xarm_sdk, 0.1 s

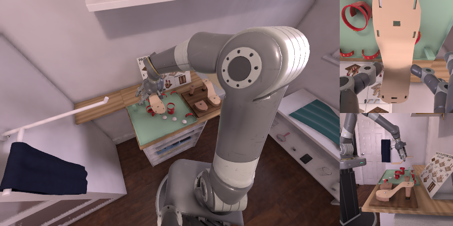R 529 357 190, 26 21 -94, -57 82 3, 54, tips 0 -40 176, 30 98 175, 0 37 178, -30 95 176. Camera 11 167 757, 56 9 -82, 15 -99 0
arm.set_servo_cartesian([528.9, 357.4, 190.2, 178.3, 19.2, -145.9])
arm.set_gripper_position(299)
arm.move_thumb(0.0, -39.7, 175.6)
arm.move_index(30.3, 98.2, 175.3)
arm.move_middle(0.0, 37.1, 177.6)
arm.move_ring(-30.3, 94.5, 176.1)

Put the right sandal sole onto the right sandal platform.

arm.set_servo_cartesian([558.6, 298.4, 184.8, 178.4, 18.9, -146.0])
arm.set_gripper_position(217)
arm.move_thumb(0.0, -19.5, 170.8)
arm.move_index(30.3, 97.9, 175.4)
arm.move_middle(0.0, 7.2, 168.8)
arm.move_ring(-30.3, 94.4, 176.2)
